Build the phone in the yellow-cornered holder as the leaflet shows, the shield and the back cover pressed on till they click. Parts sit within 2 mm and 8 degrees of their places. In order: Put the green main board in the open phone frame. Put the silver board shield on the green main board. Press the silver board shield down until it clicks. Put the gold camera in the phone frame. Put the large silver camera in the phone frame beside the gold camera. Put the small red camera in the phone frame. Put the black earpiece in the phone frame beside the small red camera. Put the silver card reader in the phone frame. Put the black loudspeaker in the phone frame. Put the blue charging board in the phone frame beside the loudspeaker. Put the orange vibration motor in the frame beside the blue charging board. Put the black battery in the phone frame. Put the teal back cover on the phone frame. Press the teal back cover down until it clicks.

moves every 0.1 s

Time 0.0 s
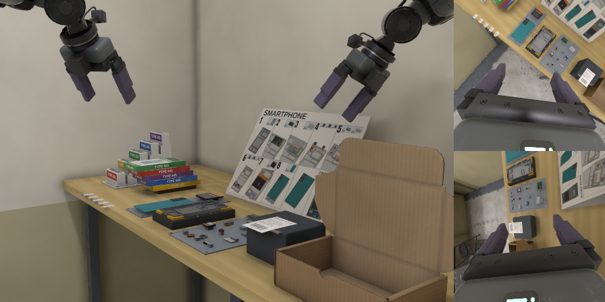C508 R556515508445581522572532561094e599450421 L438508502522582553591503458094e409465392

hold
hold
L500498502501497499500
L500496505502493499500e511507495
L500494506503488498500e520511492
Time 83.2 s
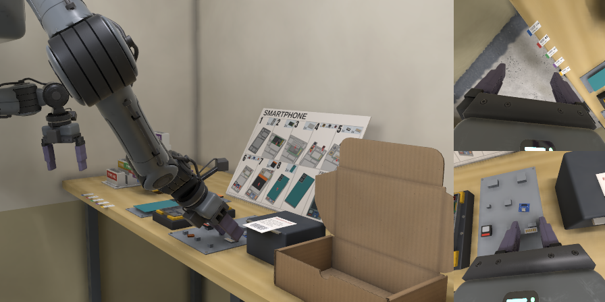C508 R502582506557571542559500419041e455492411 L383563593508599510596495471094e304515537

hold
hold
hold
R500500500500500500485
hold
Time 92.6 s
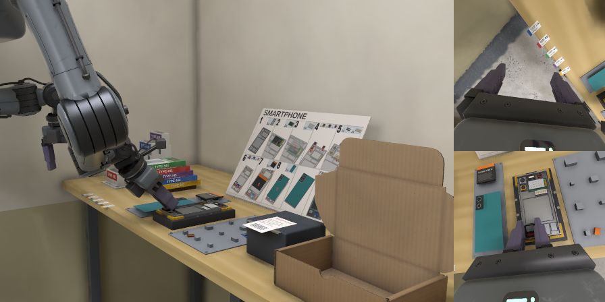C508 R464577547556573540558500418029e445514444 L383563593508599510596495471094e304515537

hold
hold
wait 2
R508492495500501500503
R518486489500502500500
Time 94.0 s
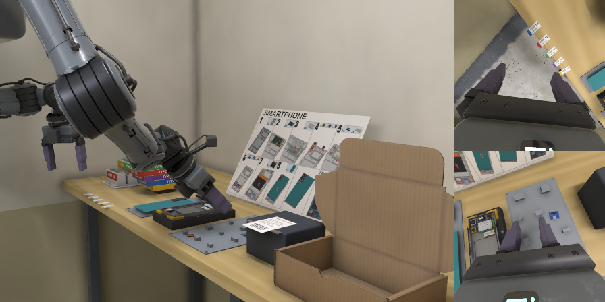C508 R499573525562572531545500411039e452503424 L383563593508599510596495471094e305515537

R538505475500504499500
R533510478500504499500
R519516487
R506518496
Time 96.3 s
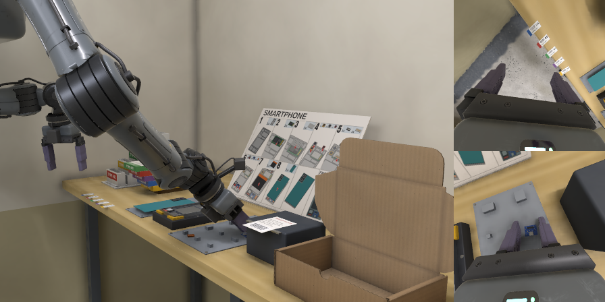C508 R513584516564571529541500409039e453503425 L383563593508599510596495471094e304515537

R500501500500500500485
hold
hold
hold
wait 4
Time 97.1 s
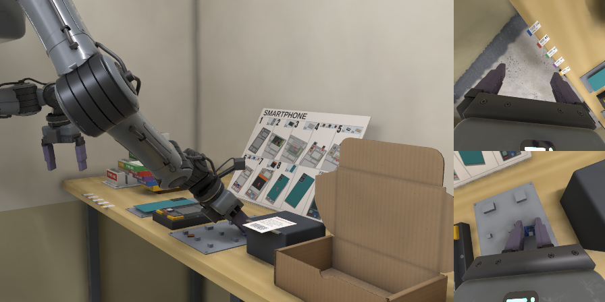C508 R513584516564571529541500409025e453503424 L383563593508599510596495471094e304515537

R499484500
R495469503e501492489
R481471511500498500500
R464484521500496500500
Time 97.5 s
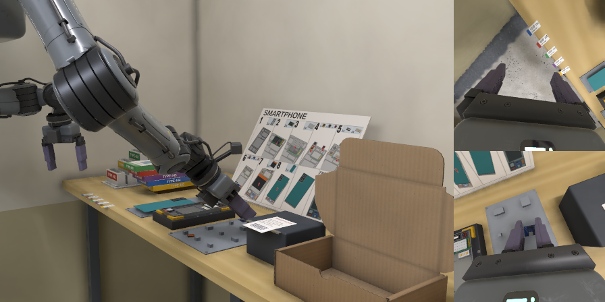C508 R510574518563571530543500410025e453501421 L384563593508599510596495471094e304515537

R454494527500495500500
R453498528500494500500
R453500527500494500500
R454500527500495500500
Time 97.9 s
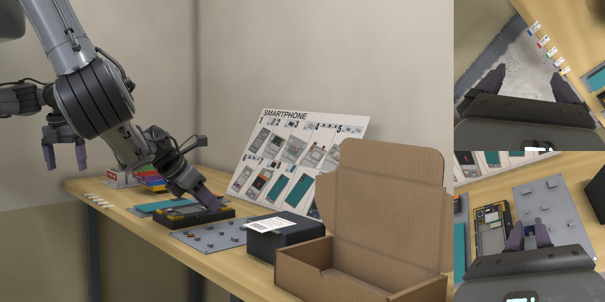C508 R489573530560572535550500414025e451505427 L383563593508599510596495471094e304515537

R454501527500495500500
R457501526500495500500e489516523
R467505519500496500500
R479508512
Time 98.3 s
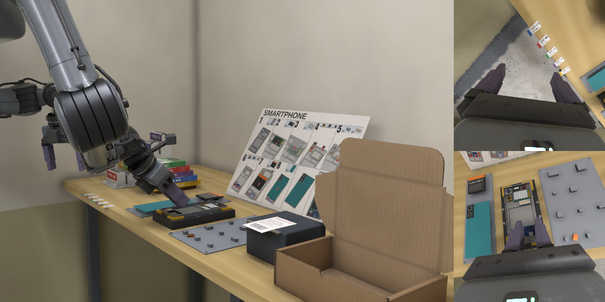C508 R470574540558572539556500417025e447512436 L383563593508599510596495471094e304515537

R491506505500499499500
hold
R500500500
hold
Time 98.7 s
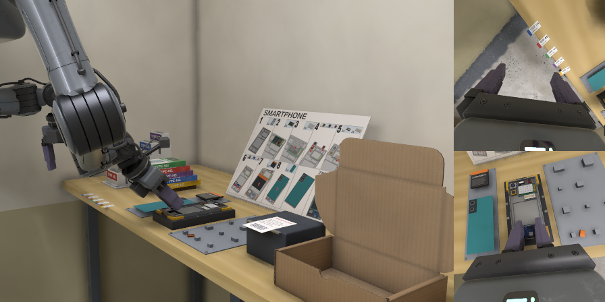C508 R468575541558571540557499418025e445513438 L383563593508599510596495471094e304515537

hold
hold
hold
R500500499
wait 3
R500503500
R500506500
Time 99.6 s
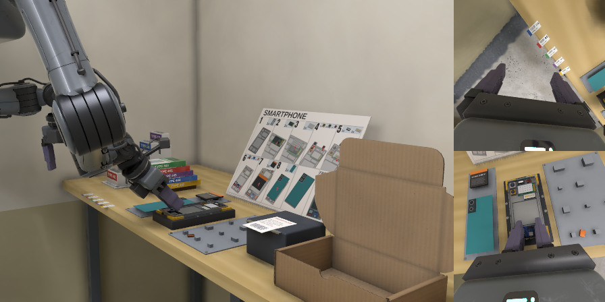C508 R468576541558571540557499418025e445513438 L383563593508599510596495471094e304515537

hold
hold
R500500500
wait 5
R499500500500500501514
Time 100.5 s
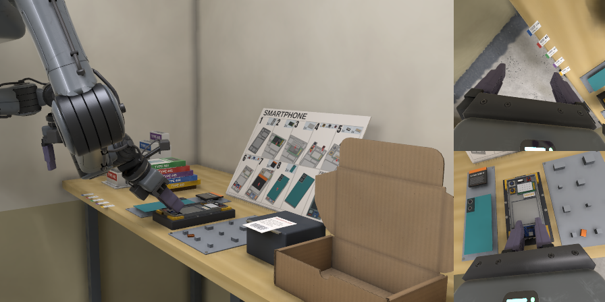C508 R468577541558571540557500418025e445513438 L383563593508599510596495471094e304515537

hold
R500500500500500500500
hold
hold
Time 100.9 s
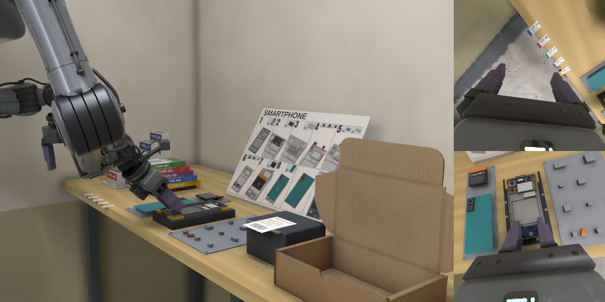C508 R468577541557572540557500418039e445513438 L383563593508599510596495471094e304515537

hold
hold
hold
R503493493500502500480
R508487485500505500500
